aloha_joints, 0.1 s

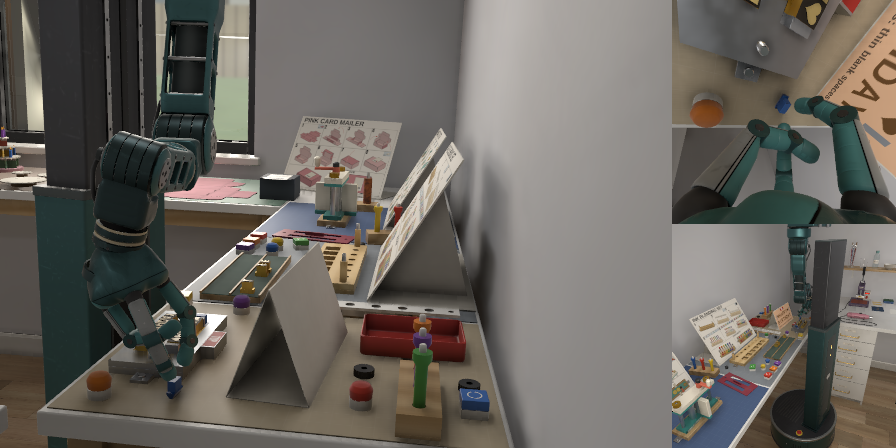R joints 70 13 84 -15 -100 -80, 245 -349 39, 42 6 -91, 90 12 42, 35, tips 0 30 106, 20 12 153, -21 12 153. Torso joints 831. Base. Camera 681 -989 372, -32 92 -20, 94 34 4
[1.213, 0.234, 1.464, -0.259, -1.752, -1.388, 0.23, 0.000, 0.030, 0.106, 0.020, 0.012, 0.153, -0.021, 0.012, 0.153, 0.831, 0.000, 0.000, 0.000]

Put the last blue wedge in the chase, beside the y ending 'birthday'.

[1.213, 0.234, 1.441, -0.258, -1.729, -1.382, 0.23, 0.000, 0.030, 0.106, 0.020, 0.011, 0.153, -0.021, 0.012, 0.152, 0.831, 0.000, 0.000, 0.000]
